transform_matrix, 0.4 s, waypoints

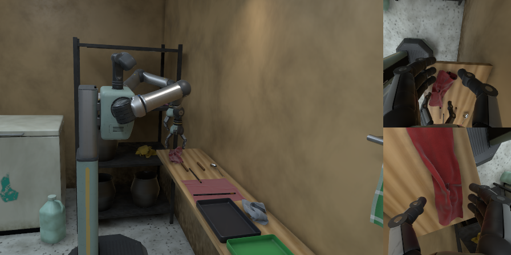R 440 106 71, -4 -1 -100, -94 35 3, 86, tips 0 -53 145, 23 51 147, 0 51 147, -23 51 147. L 462 315 144, 0 -1 -100, 100 -1 0, 43, tips 0 31 145, 23 -30 147, 0 -30 147, -23 -30 147. Base. Camera -90 -1903 691, 29 93 -23, 96 -29 6
right matrix: -0.351 -0.936 -0.038 0.440 -0.936 0.351 -0.007 0.106 0.020 0.034 -0.999 0.071; gripper: 0.086; thumb: 0.000 -0.053 0.145; index: 0.023 0.051 0.147; middle: 0.000 0.051 0.147; ring: -0.023 0.051 0.147
left matrix: 0.013 1.000 0.004 0.462 1.000 -0.013 -0.015 0.315 -0.014 0.004 -1.000 0.144; gripper: 0.043; thumb: 0.000 0.031 0.145; index: 0.023 -0.030 0.147; middle: 0.000 -0.030 0.147; ring: -0.023 -0.030 0.147
base: 0.000 0.000 0.000

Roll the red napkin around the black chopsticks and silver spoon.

right matrix: -0.352 -0.935 -0.037 0.440 -0.936 0.352 -0.005 0.106 0.017 0.033 -0.999 0.071; gripper: 0.089; thumb: 0.000 -0.054 0.145; index: 0.023 0.053 0.147; middle: 0.000 0.053 0.147; ring: -0.023 0.053 0.147
left matrix: 0.014 1.000 0.003 0.462 1.000 -0.014 -0.008 0.316 -0.008 0.003 -1.000 0.144; gripper: 0.040; thumb: 0.000 0.030 0.145; index: 0.023 -0.029 0.147; middle: 0.000 -0.028 0.147; ring: -0.023 -0.028 0.147
